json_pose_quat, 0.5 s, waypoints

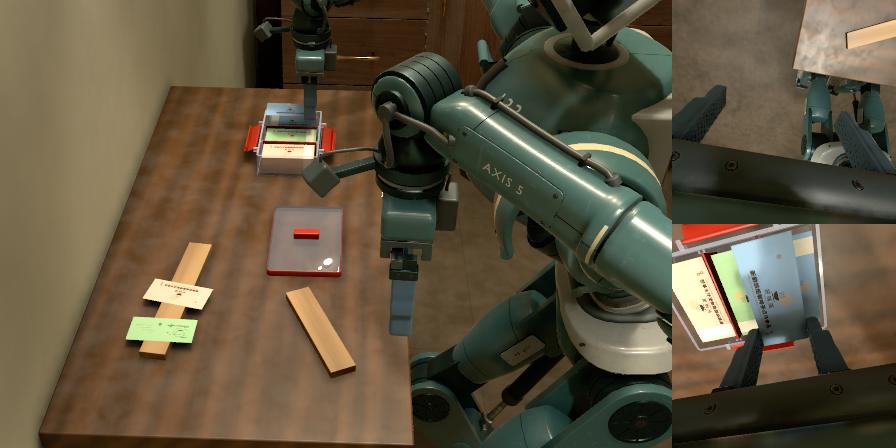R 410 -370 77, 1 0 -100, 7 -100 0, 45. L 239 341 282, 0 0 -100, 0 -100 0, 110. Base. Camera 256 1009 849, 6 -80 -60, -100 -9 1
{"right": {"position": [0.410, -0.370, 0.077], "rotation": [0.002, -0.999, -0.036, -0.003], "gripper": 0.045}, "left": {"position": [0.239, 0.341, 0.282], "rotation": [0.000, 1.000, 0.000, 0.000], "gripper": 0.110}, "base": [0.000, 0.000, 0.000]}

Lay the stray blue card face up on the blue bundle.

{"right": {"position": [0.410, -0.389, 0.058], "rotation": [-0.002, -0.999, -0.032, -0.002], "gripper": 0.044}}
